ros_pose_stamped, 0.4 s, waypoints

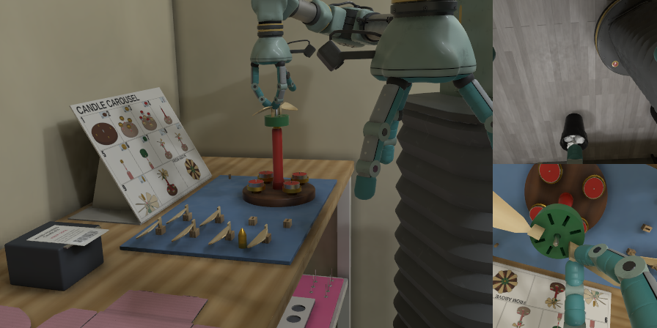R 352 -447 244, 0 0 -100, 60 80 0, 75, tips 0 -119 120, 8 4 147, -7 4 147. L 348 289 255, 0 0 -100, 0 -100 0, 142, tips 0 82 147, 71 -41 147, -71 -41 147. Base. Camera 590 781 389, -13 -96 -23, -99 15 -4
right_pose: {position: {x: 0.3523, y: -0.4468, z: 0.2435}, orientation: {x: -0.316, y: -0.949, z: -0.001, w: 0.000}}
right_gripper: {position: 0.0747}
right_thumb: {thumb_x: 0.0000, thumb_y: -0.1193, thumb_z: 0.1199}
right_index: {index_x: 0.0078, index_y: 0.0037, index_z: 0.1469}
right_middle: {middle_x: -0.0072, middle_y: 0.0039, middle_z: 0.1468}
left_pose: {position: {x: 0.3475, y: 0.2889, z: 0.2549}, orientation: {x: 1.000, y: 0.000, z: -0.001, w: 0.000}}
left_gripper: {position: 0.1421}
left_thumb: {thumb_x: 0.0000, thumb_y: 0.0820, thumb_z: 0.1466}
left_index: {index_x: 0.0711, index_y: -0.0411, index_z: 0.1465}
left_middle: {middle_x: -0.0711, middle_y: -0.0411, middle_z: 0.1465}
base: {forward: 0.0000, left: 0.0000, turn_left: 0.000}

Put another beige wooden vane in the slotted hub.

right_pose: {position: {x: 0.3514, y: -0.4466, z: 0.2345}, orientation: {x: -0.316, y: -0.949, z: -0.001, w: 0.000}}
right_gripper: {position: 0.0597}
right_thumb: {thumb_x: 0.0000, thumb_y: -0.1200, thumb_z: 0.1195}
right_index: {index_x: 0.0012, index_y: 0.0020, index_z: 0.1443}
right_middle: {middle_x: -0.0012, middle_y: 0.0027, middle_z: 0.1449}
left_pose: {position: {x: 0.3475, y: 0.2888, z: 0.2549}, orientation: {x: 1.000, y: 0.000, z: -0.001, w: 0.000}}
